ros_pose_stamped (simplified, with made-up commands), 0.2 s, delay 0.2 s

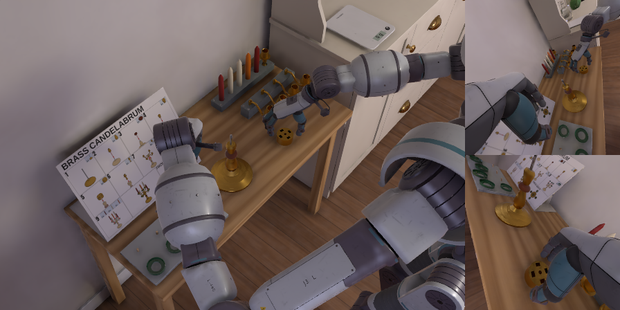R 611 -137 35, -2 1 -100, 79 61 -1, 74, tips 21 11 154, 30 105 155, 6 106 154. L 616 291 309, 0 -1 -100, -65 76 0, 44, tips 21 -26 153, 30 -90 154, 6 -90 154. Base. Camera -68 888 1485, 41 -45 -79, -75 -67 -1
right_pose: {position: {x: 0.6111, y: -0.1373, z: 0.0346}, orientation: {x: -0.443, y: -0.896, z: 0.001, w: 0.010}}
right_gripper: {position: 0.0745}
right_thumb: {thumb_x: 0.0214, thumb_y: 0.0106, thumb_z: 0.1536}
right_index: {index_x: 0.0297, index_y: 0.1052, index_z: 0.1548}
right_middle: {middle_x: 0.0059, middle_y: 0.1058, middle_z: 0.1545}
left_pose: {position: {x: 0.6157, y: 0.2913, z: 0.3085}, orientation: {x: 0.346, y: -0.938, z: 0.002, w: 0.003}}
left_gripper: {position: 0.0436}
left_thumb: {thumb_x: 0.0210, thumb_y: -0.0259, thumb_z: 0.1531}
left_index: {index_x: 0.0296, index_y: -0.0898, index_z: 0.1544}
left_middle: {middle_x: 0.0059, middle_y: -0.0901, middle_z: 0.1539}
base: {forward: 0.0000, left: 0.0000, turn_left: 0.000}

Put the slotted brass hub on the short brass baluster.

right_pose: {position: {x: 0.6105, y: -0.1371, z: 0.0114}, orientation: {x: -0.444, y: -0.896, z: 0.000, w: 0.008}}
right_gripper: {position: 0.0746}
right_thumb: {thumb_x: 0.0216, thumb_y: 0.0107, thumb_z: 0.1535}
right_index: {index_x: 0.0297, index_y: 0.1050, index_z: 0.1548}
right_middle: {middle_x: 0.0059, middle_y: 0.1059, middle_z: 0.1545}
left_pose: {position: {x: 0.6155, y: 0.2913, z: 0.3088}, orientation: {x: 0.346, y: -0.938, z: 0.003, w: 0.003}}
left_gripper: {position: 0.0439}
left_thumb: {thumb_x: 0.0209, thumb_y: -0.0260, thumb_z: 0.1531}
